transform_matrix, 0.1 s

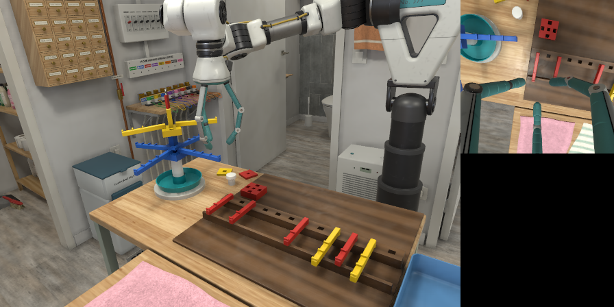R 591 -329 1076, 1 -3 -100, 34 94 -2, 49, tips 0 -31 200, 27 16 199, -26 15 199. Base. Camera 1140 169 1339, -71 -59 -38, -61 79 -7
matrix: -0.941 0.338 0.006 0.591 0.338 0.941 -0.027 -0.329 -0.015 -0.023 -1.000 1.076; gripper: 0.049; thumb: 0.000 -0.031 0.200; index: 0.027 0.016 0.199; middle: -0.026 0.015 0.199
base: 0.000 0.000 0.000

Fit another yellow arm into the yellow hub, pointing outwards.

matrix: -0.965 0.263 0.005 0.591 0.262 0.965 -0.016 -0.260 -0.009 -0.014 -1.000 1.042; thumb: 0.000 -0.032 0.199; index: 0.026 0.016 0.199; middle: -0.026 0.016 0.199
